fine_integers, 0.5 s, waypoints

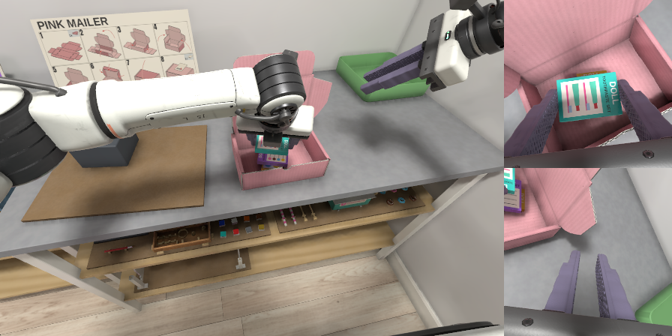R 581 -344 1006, 59 38 -71, 78 -47 41, 22. L 542 -121 893, 52 -14 -84, -28 -96 -1, 78. Base. Head -9 49. Camera 147 -12 1260, 65 -10 -75, -15 -99 0
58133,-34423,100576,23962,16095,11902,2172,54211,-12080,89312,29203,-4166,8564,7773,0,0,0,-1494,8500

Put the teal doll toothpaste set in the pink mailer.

58141,-34406,100584,23960,16105,11923,2172,55905,-13112,84487,29021,-4426,8610,9172,5,3,1,-1494,8500
